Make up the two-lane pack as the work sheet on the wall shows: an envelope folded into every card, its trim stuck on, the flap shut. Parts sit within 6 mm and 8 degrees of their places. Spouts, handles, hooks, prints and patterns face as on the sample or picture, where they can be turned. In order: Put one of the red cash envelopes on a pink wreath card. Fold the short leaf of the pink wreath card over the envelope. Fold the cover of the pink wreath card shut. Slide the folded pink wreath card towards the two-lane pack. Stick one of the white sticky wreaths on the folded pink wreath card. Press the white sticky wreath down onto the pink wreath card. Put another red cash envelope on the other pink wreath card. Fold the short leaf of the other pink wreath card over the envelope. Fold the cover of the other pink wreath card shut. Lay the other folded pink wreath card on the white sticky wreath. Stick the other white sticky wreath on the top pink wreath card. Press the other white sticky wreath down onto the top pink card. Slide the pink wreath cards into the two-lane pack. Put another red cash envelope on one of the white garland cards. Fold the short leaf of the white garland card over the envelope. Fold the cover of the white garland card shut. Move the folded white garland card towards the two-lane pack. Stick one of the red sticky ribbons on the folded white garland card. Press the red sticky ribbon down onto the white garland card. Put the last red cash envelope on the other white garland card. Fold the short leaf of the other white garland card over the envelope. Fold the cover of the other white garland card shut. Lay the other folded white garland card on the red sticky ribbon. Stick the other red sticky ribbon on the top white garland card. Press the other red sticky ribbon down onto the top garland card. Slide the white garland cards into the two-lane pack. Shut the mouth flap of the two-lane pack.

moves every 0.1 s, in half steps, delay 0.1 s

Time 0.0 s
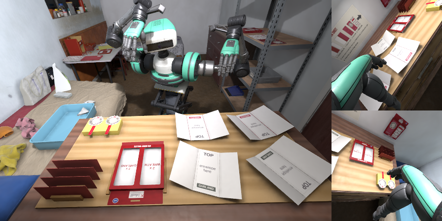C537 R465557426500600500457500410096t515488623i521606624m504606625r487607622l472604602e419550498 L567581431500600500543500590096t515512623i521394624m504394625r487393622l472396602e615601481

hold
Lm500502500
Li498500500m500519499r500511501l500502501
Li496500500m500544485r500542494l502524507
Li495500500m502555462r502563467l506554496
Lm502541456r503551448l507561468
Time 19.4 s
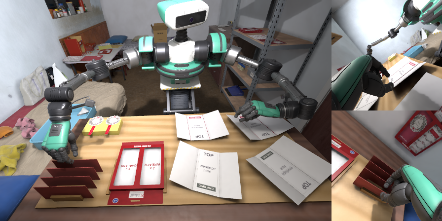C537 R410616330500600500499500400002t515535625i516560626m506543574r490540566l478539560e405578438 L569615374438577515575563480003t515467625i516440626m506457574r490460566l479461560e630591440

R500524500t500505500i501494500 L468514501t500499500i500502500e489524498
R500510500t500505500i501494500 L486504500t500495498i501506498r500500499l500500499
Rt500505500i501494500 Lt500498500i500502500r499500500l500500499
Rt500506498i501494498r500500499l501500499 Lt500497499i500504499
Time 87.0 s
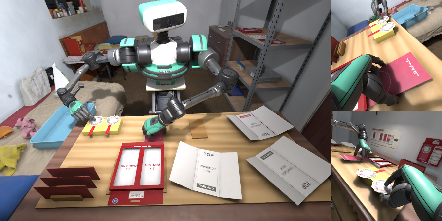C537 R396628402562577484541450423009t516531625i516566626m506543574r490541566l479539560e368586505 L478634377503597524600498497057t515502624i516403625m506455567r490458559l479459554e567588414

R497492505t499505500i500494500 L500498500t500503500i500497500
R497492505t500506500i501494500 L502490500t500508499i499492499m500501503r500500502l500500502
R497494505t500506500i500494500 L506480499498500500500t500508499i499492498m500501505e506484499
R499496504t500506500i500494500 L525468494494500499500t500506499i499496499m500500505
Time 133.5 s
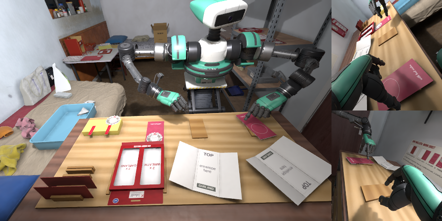C537 R509615398556582492562452438018t515524624i515569626m506544575r490540566l479539560e436567489 L600623385498600499599502516072t515513623i515395624m506456574r490460566l478461559e683577447

R429504538506522489500e515506581 L500510500
R431506535506522489500e517520582 L500508500
R431514535506524487500e521522580
R444520531506520489500e520526560
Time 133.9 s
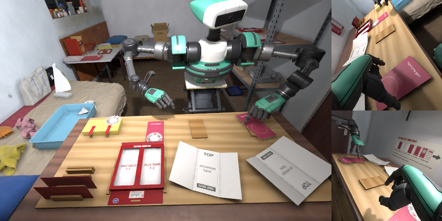C537 R495617405561578485547450427018t515524624i515569626m506544575r490540566l479539560e440569506 L600625385500600499599501515072t515512623i515395624m506456574r490460566l478461559e683578447

R467522520505512493500e512520537
R487516506502504500500
R496508501
hold
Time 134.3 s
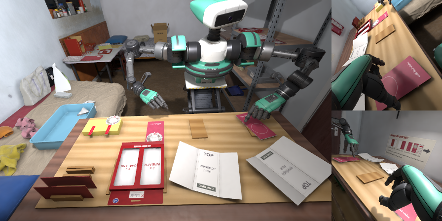C537 R491620407562577483541450424018t515524624i515569626m506544575r490540566l479539560e441572511 L600625385499600499599501515072t515512623i515395624m506456574r490460566l478461559e683578447

R500500500500500500500
R500498500
hold
L500506500
L500512500
L498524502
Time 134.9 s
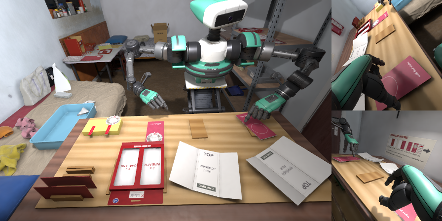C537 R490620407562577483541450424018t515524624i515569626m506544575r490540566l479539560e441572511 L600626385499600499599501515072t515512623i515395624m506456574r490460566l478461559e683578447

L496530501
L496534503502500498500
L498528500
L500520500
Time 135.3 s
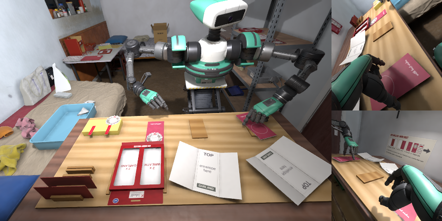C537 R490620407562577483541450424018t515524624i515569626m506544575r490540566l479539560e441572511 L600631385500600500599500515072t515512623i515395624m506456574r490460566l478461559e683580446

L500510500
L500504500
hold
hold
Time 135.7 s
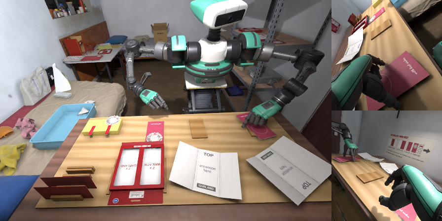C537 R490620407562577483541450424018t515524624i515569626m506544575r490540566l479539560e441572511 L600634385500600500599500516072t515512623i515395624m506456574r490460566l478461559e683580446

hold
L500500502500494500500t500495501i500505501
L500500502500490500500t500490502i500510502
L500500500500488500500t500487501i500511501
L500498500498488500500t500487500i500513500
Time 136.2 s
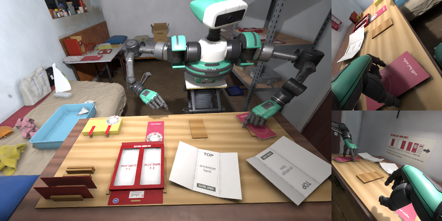C537 R490620407562577483541450424018t515524624i515569626m506544575r490540566l479539560e441572511 L600634385500600500598500521058t515503625i515404626m506456574r490460566l478461559e683580447

Lt500495500i500505500
Lt500498501i500504501m500500499r500500499
Lt500497502i500505502m500500497r500500497l501500498
Lt500492501i500509501
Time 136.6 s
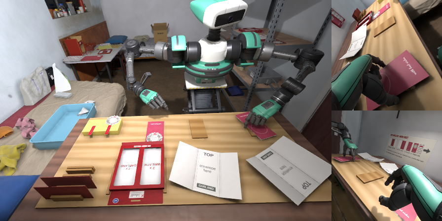C537 R490620407562577483541450424018t515524624i515569626m506544575r490540566l479539560e441572511 L600634385500600499597500524057t515503625i515405625m506456573r490460565l479461559e684580448

Lm500500497r500500497l501500497
L500500500t500491500i500507500m500500497r500500497
hold
Lt500492501m500500497r500499498l500499498
hold
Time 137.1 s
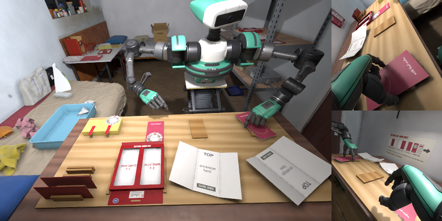C537 R490620407562577483541450424018t515524624i515569626m506544575r490540566l479539560e441572511 L600634385500600499597500524056t515502624i515406625m506456568r490460561l479460555e684580448

L500496500
L500490500i501508501m500500499r500499498l500499499
L496478501
L490466502500502500500
L470456503500506500500
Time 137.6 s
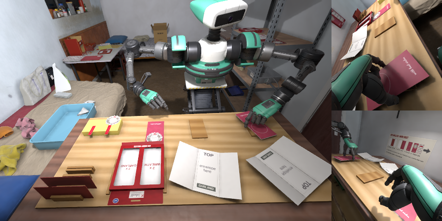C537 R490620407562577483541450424018t515524624i515569626m506544575r490540566l479539560e441572511 L599631385500600499597500524056t515502624i515406625m506456567r490459559l478459553e683579447

L444448505500512500500e475484459
L416454507500516500500e463484443
L394466509500518500500e446488428
L382482509500518498500
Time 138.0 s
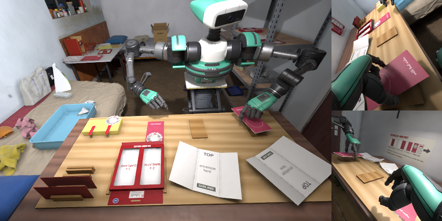C537 R491620407562577483541450424018t515524624i515569626m506544575r490540566l479539560e441572511 L587622386501600499599500516056t515502624i515406625m506456566r490459559l478459553e677577437

L376494510500516498500
L378500510500516500500
L384506511500518502500e413502437
L404508507500518500500e423500452
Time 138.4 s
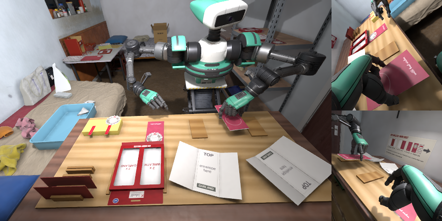C537 R490620407562577483541450424018t515524624i515569626m506544575r490540566l479539560e441572511 L563621388502600499600498504056t515502624i515406625m506456566r490459559l478459553e660577422

L432510505498514500500
L462508502
L486504502
hold
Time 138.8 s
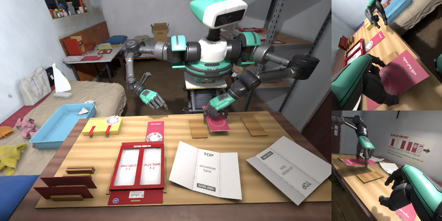C537 R490620407562577483541450423018t515524624i515569626m506544575r490540566l479539560e441572511 L551623388503600498600497495056t515502624i515406625m506456566r490459559l478459553e652577417

hold
L500498500
B500499500
B500495500
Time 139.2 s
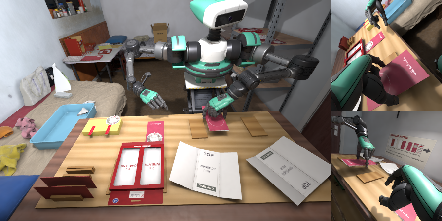C537 R490620407562577483541450424018t515524624i515569626m506544575r490540566l479539560e441572511 L551623389502600498600498496056t515502624i515406625m506456566r490459559l478459553e652577417

B500487500
L498500500 B500476500
B500466500
B500458500
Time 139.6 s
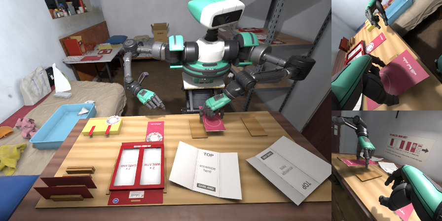C537 R483620407562577483541450424018t515524624i515569626m506544575r490540566l479539560e433572511 L543623389502600498600498496056t515502624i515406625m506456566r490459559l478459553e644577417

B500451500
B500445500
B500441500
B500439500
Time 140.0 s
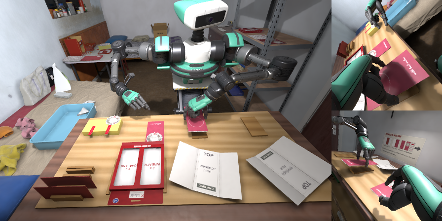C537 R461620407562577483541450424018t515524624i515569626m506544575r490540566l479539560e412572511 L522623389502600498600498496056t515502624i515406625m506456566r490459559l478459553e623577417

B500438501
B500439501
B500442500
B500446500
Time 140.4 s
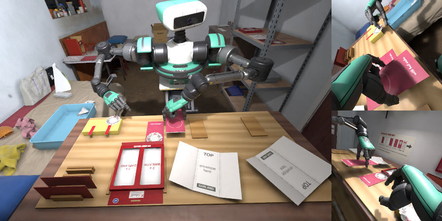C537 R437620407562577483541450424018t515524624i515569626m506544575r490540566l479539560e388572511 L497623389502600498600498496056t515502624i515406625m506456566r490459559l478459553e598577417

B500452500
B500460500
B500469500
Lt501493501i499508501 B500478500
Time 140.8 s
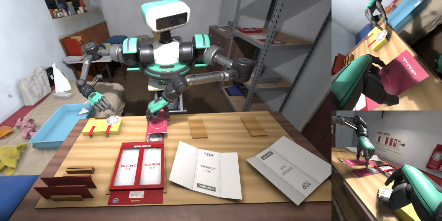C537 R419620407562576483541450424018t515524624i515569626m506544575r490540566l479539560e371572511 L480623389503600498600497496056t515502624i515406625m506456566r490459559l478459553e582577417

B500488500
hold
hold
hold
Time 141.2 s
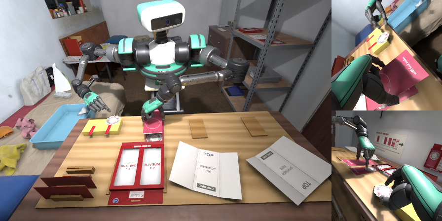C537 R417620407562577483541450424018t515524624i515569626m506544575r490540566l479539560e368572511 L477623389502600498600498496056t516503624i514406625m506456566r490459559l478459553e579577417

hold
hold
R498506498 L498506498
R502512498e498510498 L499514496
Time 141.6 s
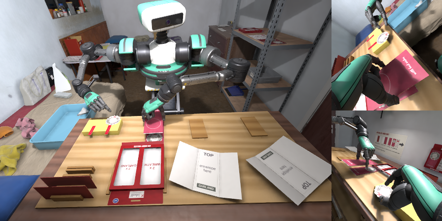C537 R417620407562577483541450424018t515524624i515569626m506544575r490540566l479539560e368572511 L477623388502600498600498496056t516503624i514406625m506456566r490459559l478459553e579578417

R501522496e497520494 L501526492502502500500
R501530494e497526492 L500534490
R500534490e496528486 L498540486504502501500t499492501i501507501
R502530486e495528485 L497534480
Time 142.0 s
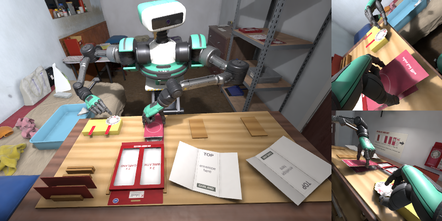C537 R417626406562577483541450424018t515524624i515569626m506544575r490540566l479539560e367577509 L477629387502600500600498495056t516503624i514406625m506456566r490459559l478459553e577581417

R505520481e493518483 L499524472502502502500
R505508479e493512481 L501512469502502500500
R505502481e495512481 L501506471500500500500
R502500486 L498506478498500500500
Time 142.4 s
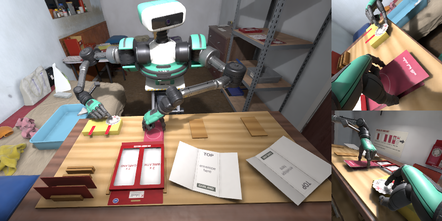C537 R418628402562577483541450424018t515524624i515569626m506544575r490540566l479539560e366580505 L477633381502600501600498494056t515502624i515406625m506456566r490459559l478459553e574583416

R501500492 L500504486496500499500
L501500492496500499500
L500502498496500501500
L500500500
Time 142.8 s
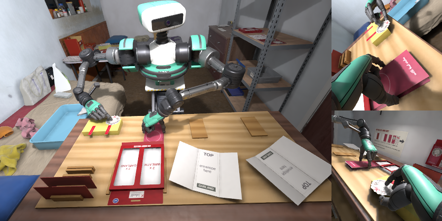C537 R418628401562577483541450424018t515524624i515569626m506544575r490540566l479539560e366580504 L477633379502600499600498494056t515502624i515406625m506456566r490459559l478459553e574583415

hold
hold
hold
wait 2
R502498502
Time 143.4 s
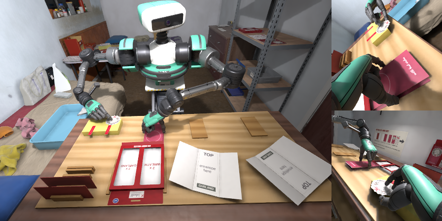C537 R418629401562577483541450424018t515524624i515569626m506544575r490540566l479539560e366580504 L477633379502600498600498494056t515502624i515406625m506456566r490459559l478459553e574583416

hold
hold
hold
R499500504t500506500i500495500 Lt500496500i500504500
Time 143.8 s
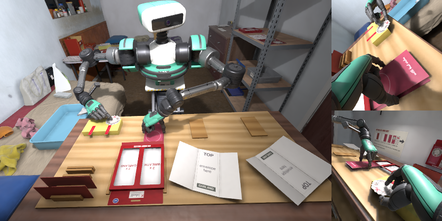C537 R418628401562577483541450424018t515524624i515569626m506544575r490540566l479539560e366580504 L477633379502600498600498494056t515502624i515406625m506456566r490459559l478459553e574583416

R497500507 Lt500501500i500501500
R497498507i500494500 Li500499500
R499494504t500504500i500494500e504510510 L500500500t500501500i500498500
R499492504t500504500i500494500e504512510 Lt500501500i500497500
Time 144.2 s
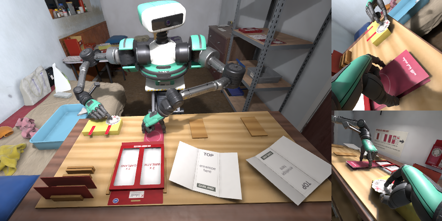C537 R418628402562577483541450424008t515530624i515563626m506544574r490540566l479539560e366581506 L477633379502600498600498494059t515504624i515404625m506456566r490459559l478459553e574584416

R497492505t500504500i501494500e504510512 L500498500t500503500i500497500
R497492505t500504500i501494500e504504510 L502488500t500508499i500492499m500500503r500500502l500500502
R497496507t500504500i501494500 L506482501i500492499m500500505l500500503
R499496504t500504500i501494500 L527468494500500498500m500500506l501502505
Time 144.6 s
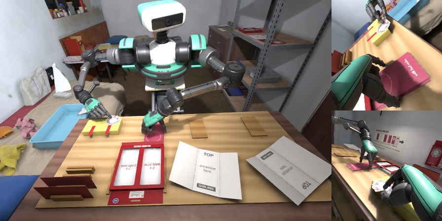C537 R417627403562577483541450424000t515535624i516556626m506544574r490540566l479539560e367582508 L477632379502600498600498494070t515511623i515396624m506456569r490459560l478459555e574583416

R499496504t500505500i500495499 L552462484497498496500r500500502l501502503
Rt500505500i500498499 L585464474495496497500m500500503l501501503e552478524
R500498502502500502500t500506500 L611470470493496497500r500500502e566482534
R500496498509500505500t501507498i501493498 L620474466493496495500r500500502l500500501e567484540
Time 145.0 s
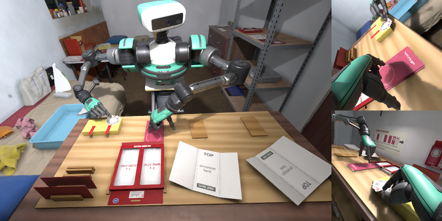C537 R417626403562577484541451423000t515538625i516554626m506544574r490540566l479539560e367582508 L492625374503600495600496496071t515513623i515396624m506456574r490459563l479461559e584579420

R501496496513500508500t502517493i504480492m500500497r500500497l500500498 L614478467495496495500r500500502e557490537
R503494493518500509500t503526487i506470485l501500497 L587482474495498497500r500500502e539490528
R503492493520500511500t503530485i507468482m500500497r500500497 L558488483497498496500
R501488496515500508500i507468483m501500497r500500497l501501497 L527494492r500501501
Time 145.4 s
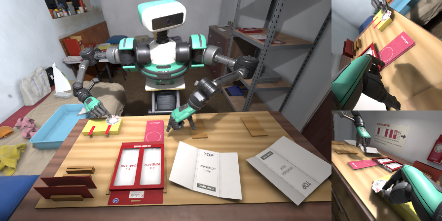C537 R418626403557582493544462418000t516541624i517552626m506544572r490540563l479539557e366578505 L511621369506600492600494498071t515513623i515396624m506456574r490459565l479461559e593577427

R500486500509500505500t502528486m501500497r500500497 L510498498500500498500r500501501
R499482504m500500497r500500497l500500498 L500498502
R499480506m500500497r500500497l500500498
R499480506m500500497l500500498
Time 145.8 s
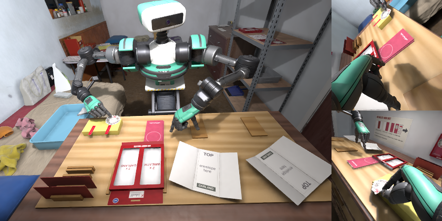C537 R418625402555583496544467417000t516540624i517550625m506544568r490540560l479540554e365577504 L512621368506600492600493498071t515513623i515396624m506456574r490460566l479461559e593577427

R499480504t503530485i506471483m500500497r500501497l500501498
hold
Ri506471484m500500497l500501498 L500500502
hold
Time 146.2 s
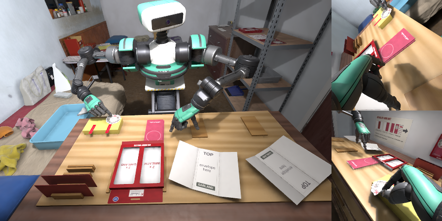C537 R418624403555583496544467417000t516539625i517550625m506544564r490541557l478541552e365576504 L512621368506599492600493498071t515513623i515396624m506456574r490460566l479461559e593577427

Rm500501498r500501499l500501499
hold
hold
Rt502530485r499502499
L501496506
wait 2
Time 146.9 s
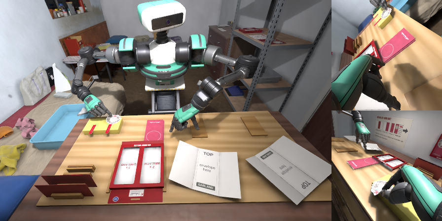C537 R418624403555583496544467417000t516539625i517550625m506545562r490543556l478542551e365576504 L512621368506599492600493498071t515513623i515396624m506456574r490460566l479461559e593577427

hold
Lt501499500
Lt518489503i502494498m500500506r500500501
Lt547463498i505483492m498490532r499500517l501502505
Lt559433480i508469481m497447551r496473548l497493529
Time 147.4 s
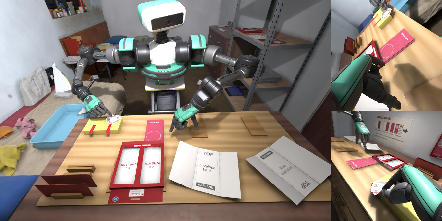C537 R418624403555583496544467417000t516539625i517550625m506545562r490543556l478542551e365576504 L512621368506599492600493498069t519510624i515395624m506457575r490460566l479461559e593577427

Lt538414460i509469478m498403528r491422546l488458544
Lt497419455i507476480m500403494r493402515l477425525
Li504489488m502441476r496424484l484429499
Lt482478487i502497497m501489492r501475487l494465489
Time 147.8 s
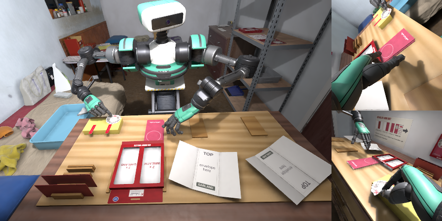C537 R418624403555583496544467417000t516539625i517550625m506545562r490543556l478542551e365576504 L512621368506599492600493498037t572410582i526359600m504357612r482376613l461406604e593577427

Rt502529485i506472484 Lt491495499i501505505m500509507r501496497l500490493
Rt501529485 Lt494505508i502511510m500555521r502528516l500505504
Rt501528485i506473484 Lt489513515i502521517m501596494r505577507l507538512
Rt500527485 Lt481519515i502524515m501592453r507596467l516573491
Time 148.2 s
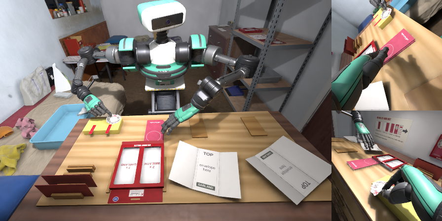C537 R418622403555583496544466417000t516541624i517550625m506545562r490543556l478542551e365576505 L512621369506599492600493498009t556402582i527368609m505386625r484379615l460389596e593577427

Rt502525486 Lt479517510i501517509m499551439r505567441l517567461
Ri506473484 Lm499511460r502523452l516534454
Rt503524487i506474485 Lt494505502i500501499m501500487l506506472
Ri506475485 Lt498502500i500498498m500500496r500500496l500500491
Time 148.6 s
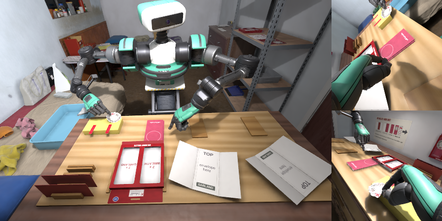C537 R418622403555583496544466417000t514541623i517550625m506545562r490543556l478542551e365576504 L512621369506599492600493498000t534420595i528393624m505460566r490463564l478463562e593577427

L500500502i501497498r500500498
Rt504525487i506474485 L504506510i501496497r500500498l500500498
Rt504525488 L508514523t500501500i501496497r500500498l500499497
R500498500t504526488i506473485 L513524542i500496497r500500498l500500498
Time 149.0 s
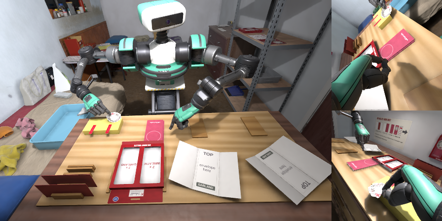C537 R418622403555583496544466417000t514541622i517550624m506545562r490543556l478542551e365576504 L512622370506599492600493498000t532422595i528394624m505460564r490463561l478463557e595578428

L518534560i500496497r500499498l500499498
L518542564i500496497
Ri506472484 L517544556500502500500i501496497
L512540535i501496497
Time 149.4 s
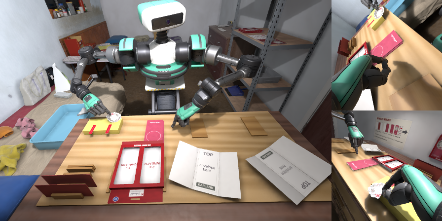C537 R418622403555583496544466417000t514541623i517550625m506545562r490543556l478542551e365576504 L515629381506599492600494498000t533422595i528394624m505460564r490463559l478462554e602581436

Rt505527488i506471484 L509534519i501496497
R500498500500500502500 L507526507i500496497
L511522502i500497497
R502496500499500508500 L510522500i501497497
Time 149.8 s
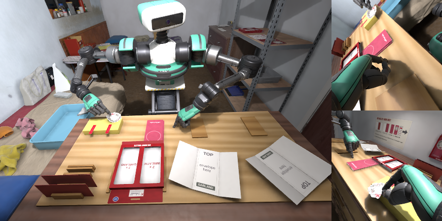C537 R418622403555583496545466417000t514541623i517550625m506545562r490543556l478542551e365576504 L517634384505600492600495497000t533422595i528391623m505460564r490463559l478462554e604582438

R506496499498500514500 L506522499
R508494499499500518500 Li502503500
R508494499501500520500 Li502502500
R506492497502500522500
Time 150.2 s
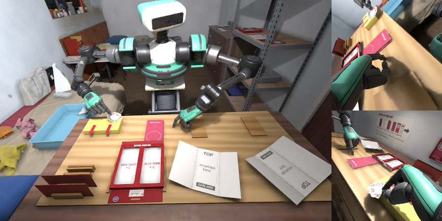C537 R419621403547588495548470417000t514541623i517550625m506545562r490543556l478542551e365574504 L518635384502600492600497497000t533422595i528386619m505460564r490463559l478462554e604583439

R508492499502500522500 Li502503501
R508492499499500520500 L500514502i501505502
R508494499499500518500 Li501506503
R506496499500500514500
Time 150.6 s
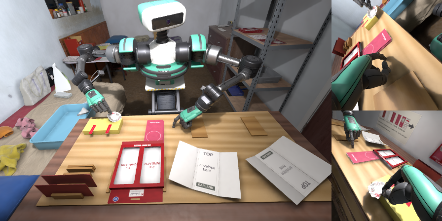C537 R419620403533594495551478417000t514541623i517550625m506545562r490543556l478542551e365572503 L518636384502600492600498498000t533422595i529386618m505460564r490463559l478462554e604583439

R504496497502500510500 Li501507503
R502498498501500506500
Li502507503
Rt506527487 Li502508504
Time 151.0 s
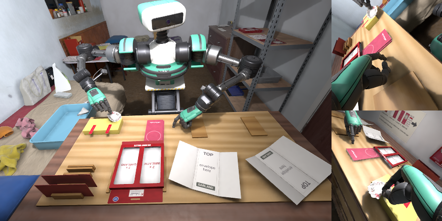C537 R420620403527596496553482417000t514541623i517550625m506545562r490543556l478542551e365571502 L518635384502600492600498498000t533422595i529386619m505460564r490463559l478462554e604583439

hold
hold
Li501510504
Li501511504
R500500498 Li501512505
